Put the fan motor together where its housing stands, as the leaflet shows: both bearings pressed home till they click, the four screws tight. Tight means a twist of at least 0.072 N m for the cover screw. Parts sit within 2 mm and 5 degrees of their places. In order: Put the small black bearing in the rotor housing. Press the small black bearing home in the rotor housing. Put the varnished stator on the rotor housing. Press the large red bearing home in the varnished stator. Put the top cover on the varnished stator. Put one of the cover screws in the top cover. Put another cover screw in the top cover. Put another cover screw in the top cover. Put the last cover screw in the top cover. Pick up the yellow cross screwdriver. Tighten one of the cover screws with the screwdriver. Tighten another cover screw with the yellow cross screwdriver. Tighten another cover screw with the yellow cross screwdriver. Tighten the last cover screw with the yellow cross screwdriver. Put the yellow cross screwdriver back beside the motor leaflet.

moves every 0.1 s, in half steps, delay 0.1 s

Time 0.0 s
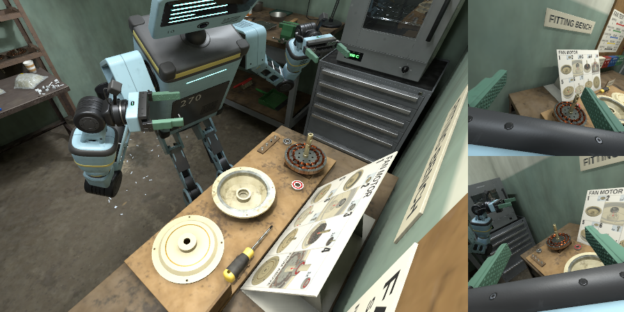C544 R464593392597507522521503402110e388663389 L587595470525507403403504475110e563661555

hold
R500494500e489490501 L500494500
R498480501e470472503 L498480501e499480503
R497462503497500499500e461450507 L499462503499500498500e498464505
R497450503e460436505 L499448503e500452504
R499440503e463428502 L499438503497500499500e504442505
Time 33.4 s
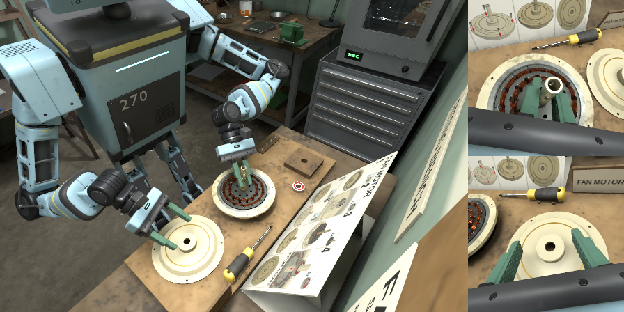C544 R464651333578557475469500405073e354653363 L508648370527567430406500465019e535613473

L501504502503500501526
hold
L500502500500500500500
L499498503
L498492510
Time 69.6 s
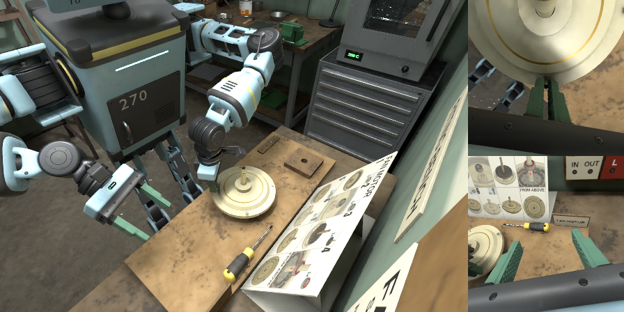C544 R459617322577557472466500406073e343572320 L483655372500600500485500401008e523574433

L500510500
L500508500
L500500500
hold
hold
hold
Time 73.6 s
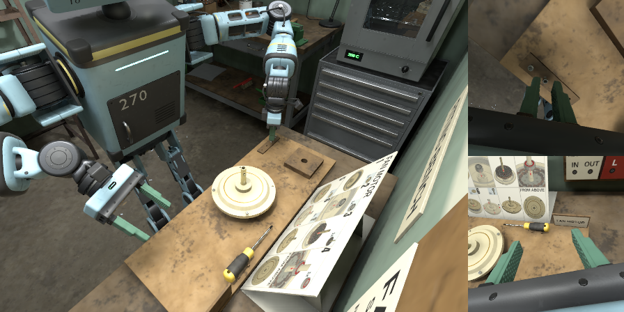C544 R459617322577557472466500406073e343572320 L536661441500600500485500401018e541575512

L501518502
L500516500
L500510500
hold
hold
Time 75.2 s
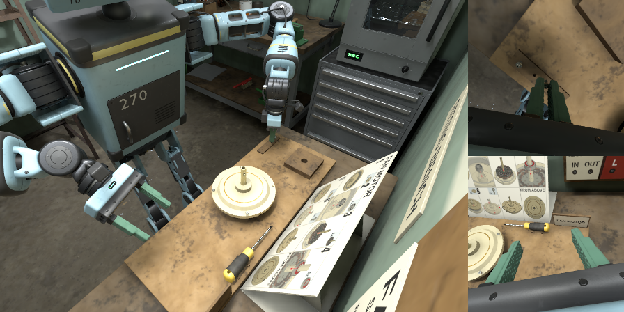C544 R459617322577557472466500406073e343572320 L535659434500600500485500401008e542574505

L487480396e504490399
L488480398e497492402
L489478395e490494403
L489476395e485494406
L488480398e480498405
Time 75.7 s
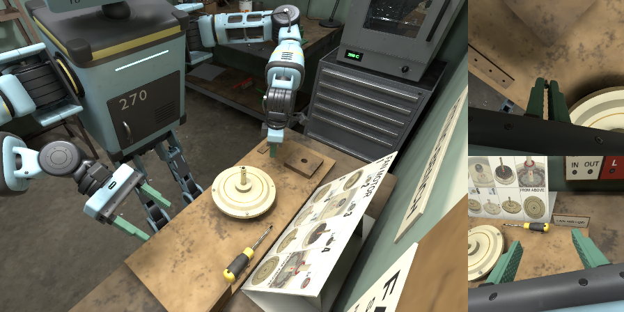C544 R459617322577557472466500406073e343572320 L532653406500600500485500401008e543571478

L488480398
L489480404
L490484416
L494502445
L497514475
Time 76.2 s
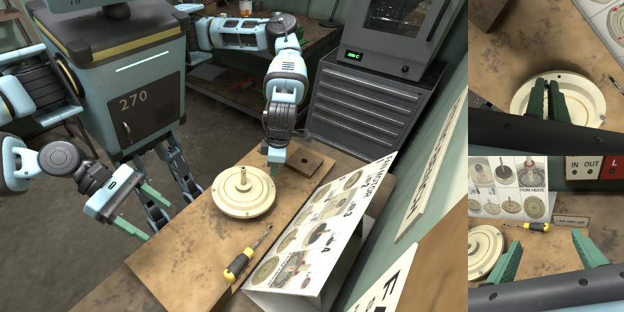C544 R459617322577557472466500406073e343572320 L529648380499600500485500401008e536572454

L501514493
hold
hold
hold
L500502500
L502506499
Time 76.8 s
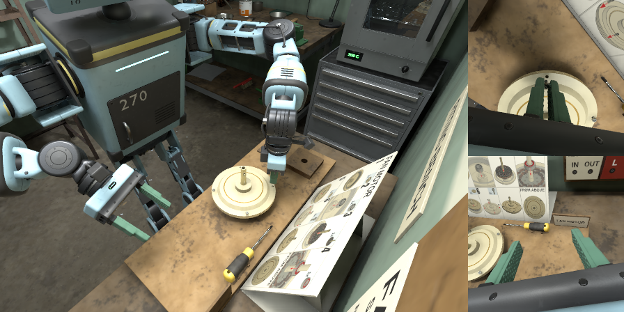C544 R459617322577557472466500406073e343572320 L529650377499600500485500401008e535573451

L502508499
L501510497
L501510497
L502510499
L500510500
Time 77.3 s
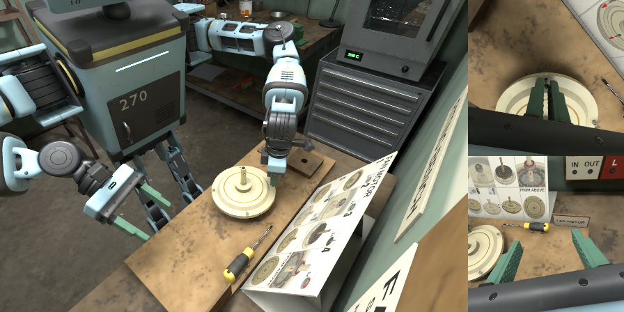C544 R459617322577557472466500406073e343572320 L529652376499600500485500401008e535575450

L500510500
L500510500
L500512500
L500512500
L500510500
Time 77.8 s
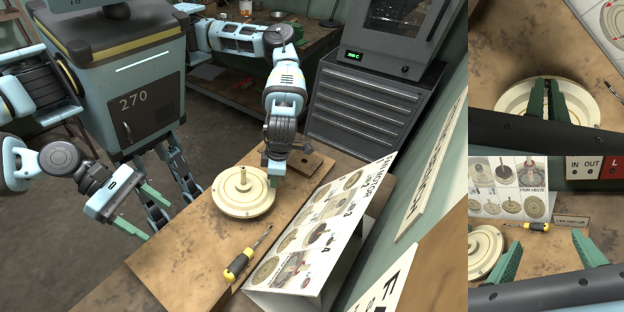C544 R459617322577557472466500406073e343572320 L529655376499600500485500401008e534576450

hold
L500500500
hold
hold
hold
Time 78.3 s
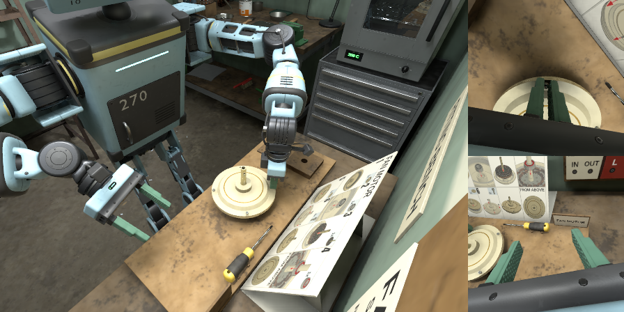C544 R459617322577557472466500406073e343572320 L529656376499600500485500401008e534577450

hold
hold
hold
L500502500
L500504500
L500506500
L500508500
hold
L500500500
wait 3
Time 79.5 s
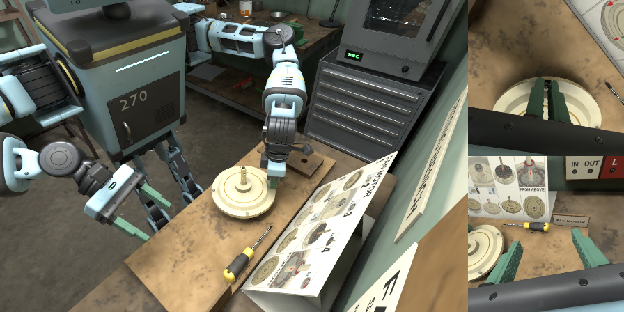C544 R459617322577557472466500406073e343572320 L529656376499600500485500401008e534577450

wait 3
L500496500
L500490500
L500486500
L500500500
hold
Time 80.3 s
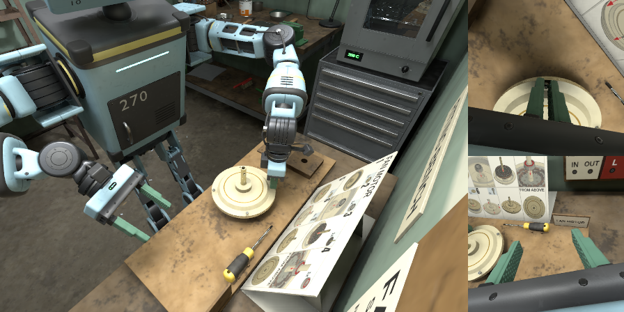C544 R459617321577557472466500406073e343572320 L529656376499600500485500401008e535577450

hold
hold
hold
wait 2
L500504500
L500506500
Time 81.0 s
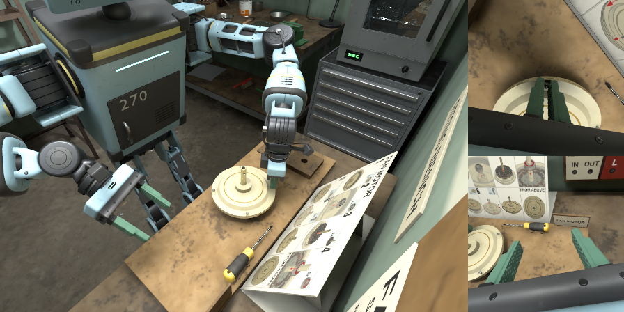C544 R459617322577557472466500406073e343572320 L529656376499600500485500401008e534577450

L500508500
hold
L500500500
hold
hold
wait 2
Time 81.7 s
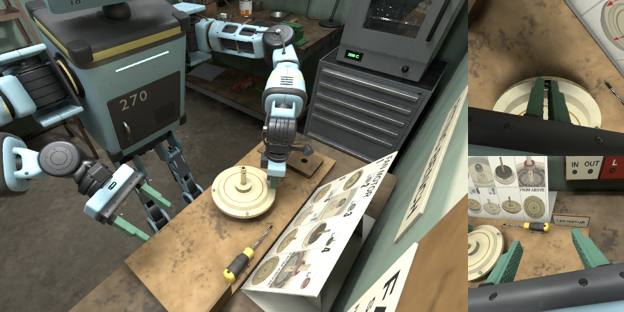C544 R459617322577557472466500406073e343572320 L529656376499600500485500401008e534577449

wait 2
L500496500
L500492500
L500488500
L501488502
L501490502
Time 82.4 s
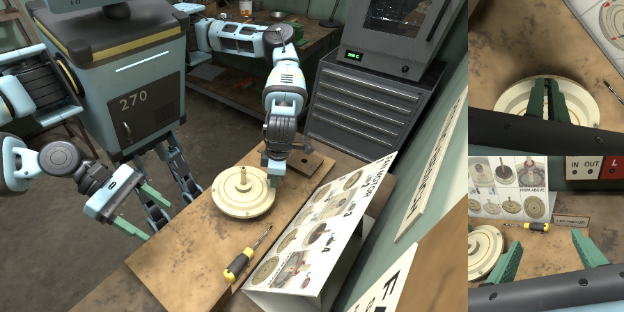C544 R459617322577557472466500406073e343572320 L529654376499600500485500401008e534576450

L500496500
hold
L500506500
L500510500
L500510500
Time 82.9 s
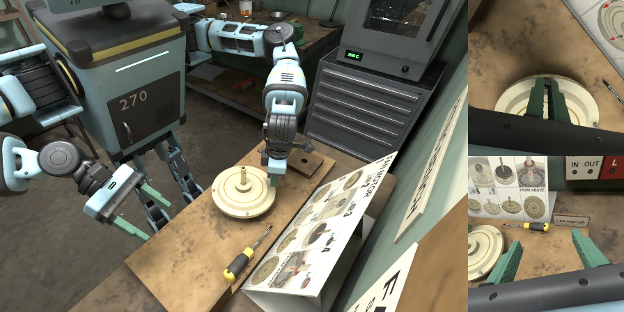C544 R459617322577557472466500406073e343572320 L529654376499600500485500401008e535576450

L500510500
L500510500
L502508499
L502506499
L500500500
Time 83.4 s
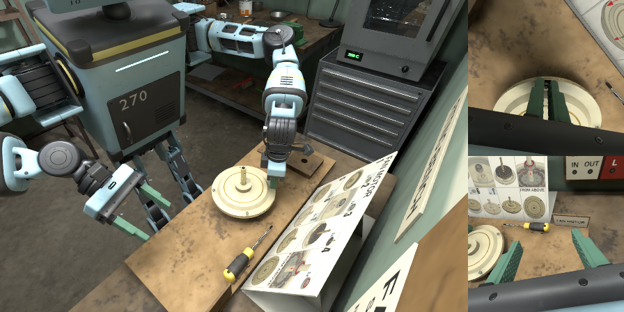C544 R459617322577557472466500406073e343572320 L529656376499600500485500401008e534577450

hold
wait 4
L502502499
hold
L502506499
hold
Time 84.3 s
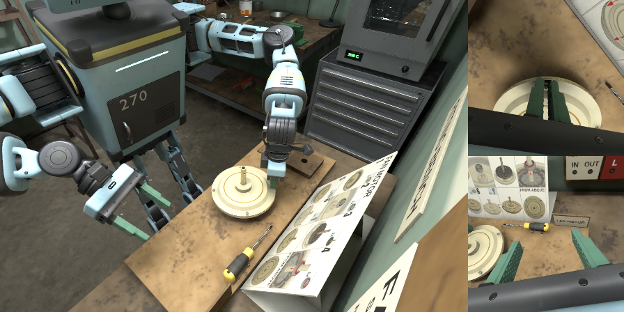C544 R459617322577557472466500406073e343572320 L529656376499600500485500401008e534577450

L502508499
L502500499
hold
hold
hold
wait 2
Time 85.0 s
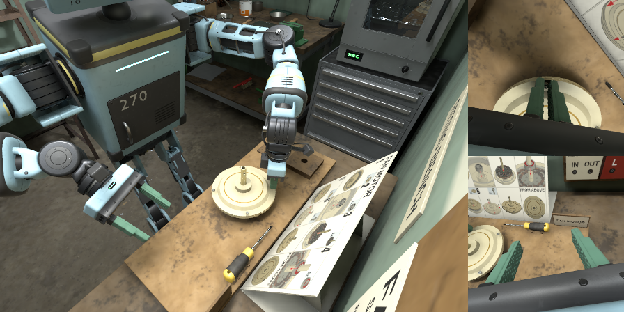C544 R459617322577557472466500406073e343572320 L529656376499600500485500401008e534577450

L502498499
L502494499
L502488499
L500500500
hold
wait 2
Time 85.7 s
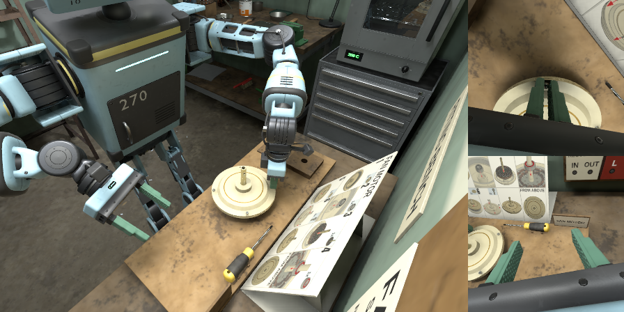C544 R459617322577557472466500406073e343572320 L529656376499600500485500401008e534577450

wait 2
L502500499
L502502499
L502504499
L502506499
L502508499
hold
L502500499
hold
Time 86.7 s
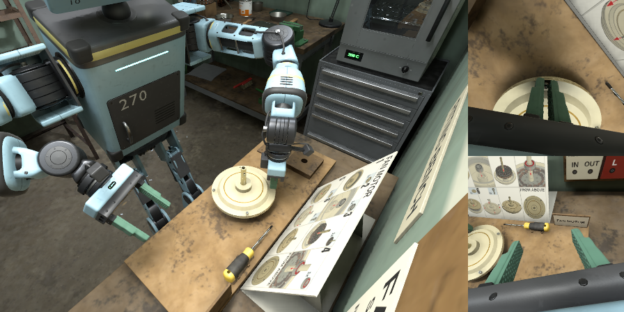C544 R458617322577557472466500406073e343572320 L529656376499600500485500401008e534577450

hold
hold
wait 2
L502492499
L502482499
L502472499
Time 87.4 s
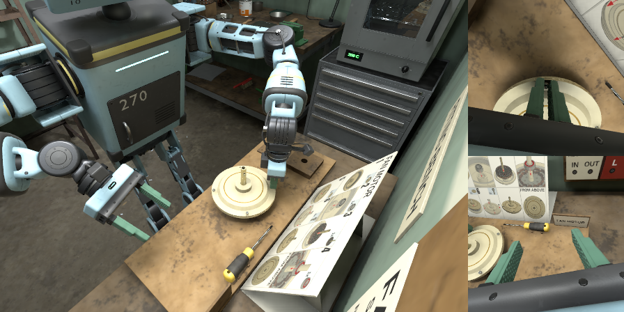C544 R459617322577557472466500406073e343572320 L529656376499600500485500401008e535577450

L502464499
L504470500
L499498503500500500500
hold
hold
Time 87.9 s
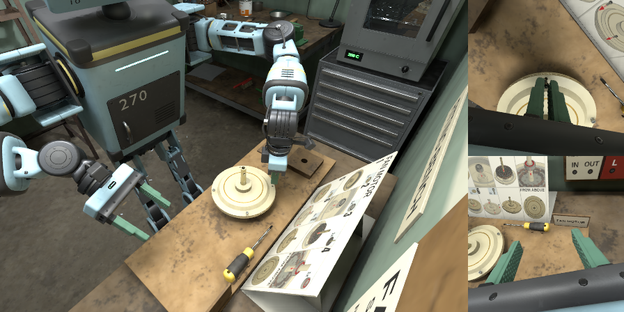C544 R459617322577557472466500406073e343572320 L529651377500600500485499401007e535574451

hold
L497502499
L497506499
L497510499
L497510499
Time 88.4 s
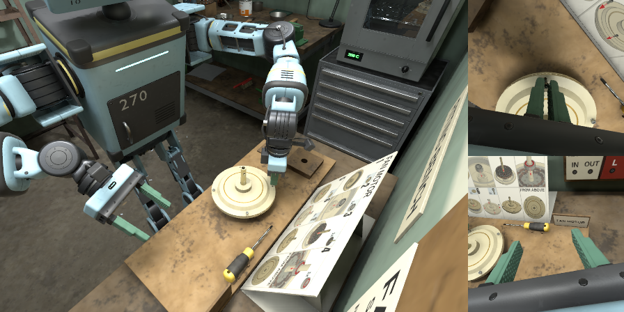C544 R459617322577557472466500406073e343572320 L529652376500600499485499401007e535575450

L499510498
L500510500
L500510500
L500500500
hold
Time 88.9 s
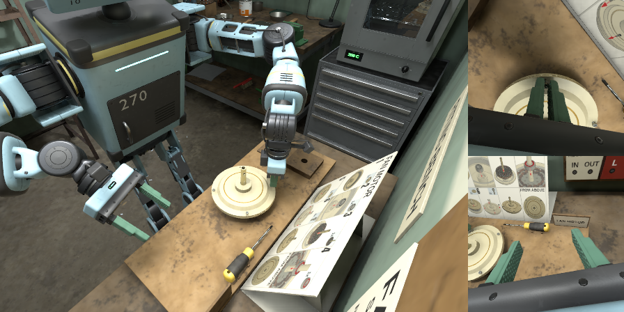C544 R458617322577557472466500406073e343572320 L529653376500600499485499401007e535576450

hold
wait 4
L500502500
hold
L498500501
L498500501
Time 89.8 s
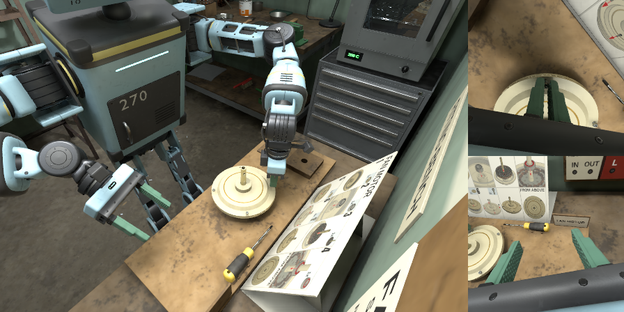C544 R459617322577557472466500406073e343572320 L529653376500600500485500401007e535576450

L498504501
L500508500
L500510500
L500510500
L500500500
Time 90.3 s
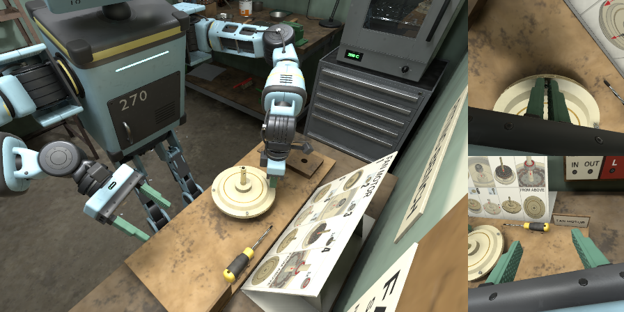C544 R459617322577557472466500406073e343572320 L529655376500600500485499401007e535576450

hold
hold
hold
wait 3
L500496500
L500494500
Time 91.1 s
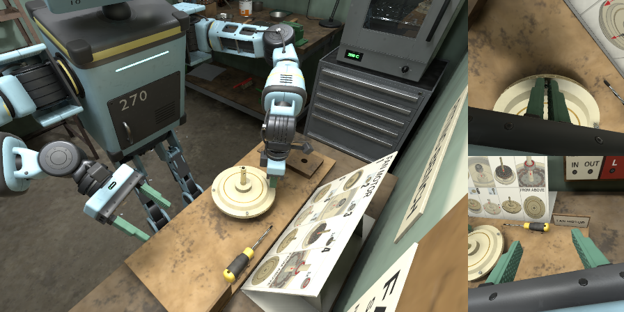C544 R459617322577557472466500406073e343572320 L529654376500600500485499401007e535576450

L500494500
L503496501
L503500501
L500506500
L500510500
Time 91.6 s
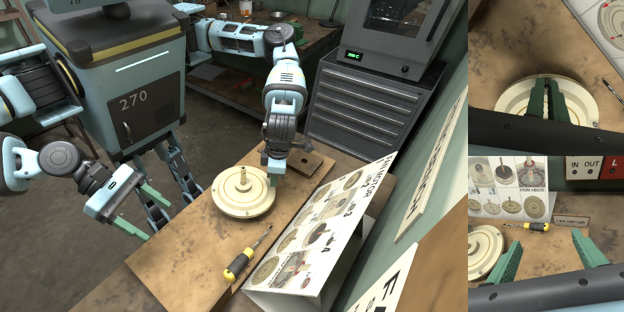C544 R459617322577557472466500406073e343572320 L529654376500600499485499401007e535576450

L500510500
L500510500
L500510500
L500508500
L500500500
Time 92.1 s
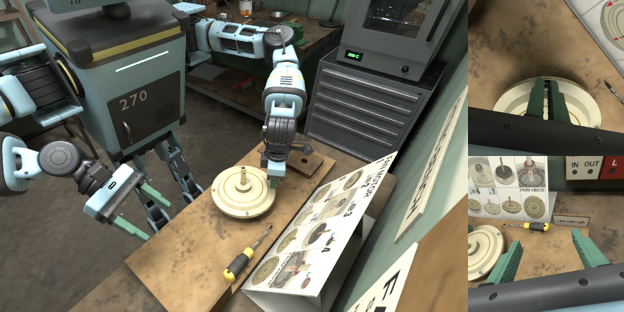C544 R459617322577557472466500406073e343572320 L529656376500600499485499401007e535577450

hold
hold
hold
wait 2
L500498500
L498494501
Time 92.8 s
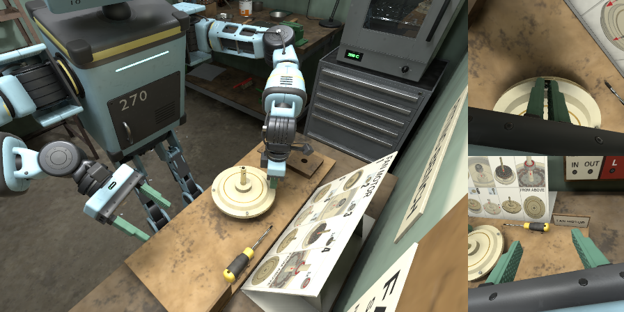C544 R459617322577557472466500406073e343572320 L529656376500600500485499401007e535577450

L498490501
L500500500
hold
hold
hold
